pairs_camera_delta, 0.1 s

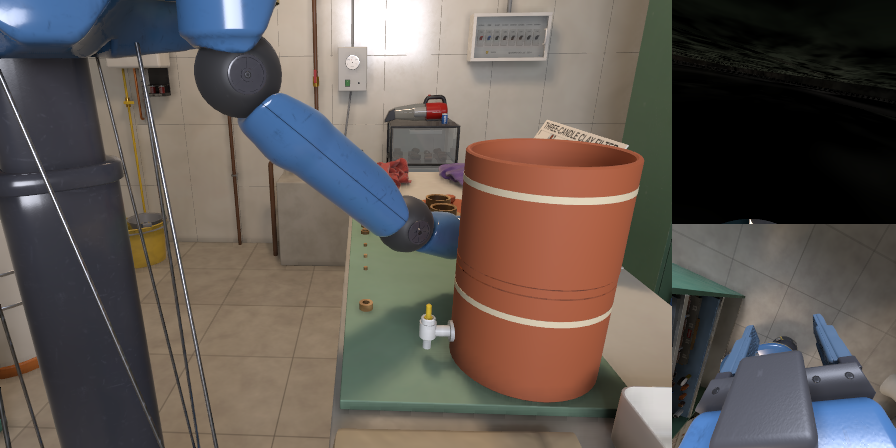R -339 353 189, 17 99 2, -86 15 -49, 75. L 281 24 1098, -58 10 81, -78 22 -59, 29. Base. Camera 1223, -1 -94 -33

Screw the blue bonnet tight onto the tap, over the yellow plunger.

R: position x=+0 y=+0 z=+0 | L: position x=+4 y=+1 z=-4 grip=-4 | base forward=+0 left=+0 turn_left=+0.0
